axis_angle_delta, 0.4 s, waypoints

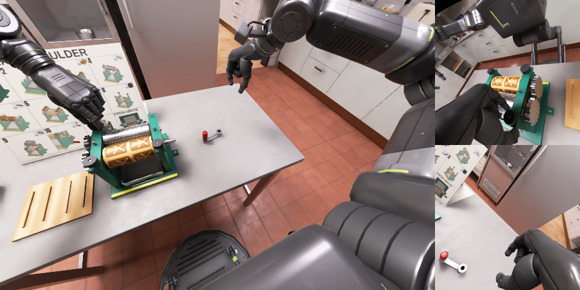R 504 -276 1011, -1 0 -100, 99 16 -1, 21, tips 15 22 124, 15 72 125, 6 44 74, -10 40 66, -21 39 59. L 536 149 959, -1 0 -100, 71 70 0, 22, tips 16 -21 124, 15 -73 125, 6 -43 73, -10 -40 62, -22 -40 58. Base. Camera 142 -34 1264, 53 -29 -80, -40 -91 6

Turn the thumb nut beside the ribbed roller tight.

right position: 0.0 0.0 0.0; rotation: -0.98 -0.21 -0.05 0.1; gripper: 2.1; thumb: 0.0 0.0 0.1; index: 0.0 0.0 0.0; middle: 0.0 0.0 0.0; ring: 0.0 0.0 0.0; little: 0.0 0.0 0.0
left position: -0.1 -0.2 0.0; rotation: 0.00 -0.02 1.00 18.3; gripper: 1.2; thumb: -0.1 -0.5 0.0; index: 0.1 0.6 -0.1; middle: 0.0 0.0 0.1; ring: -0.1 0.0 0.3; little: 0.0 0.0 0.0
base: 0.0 0.0 0.0
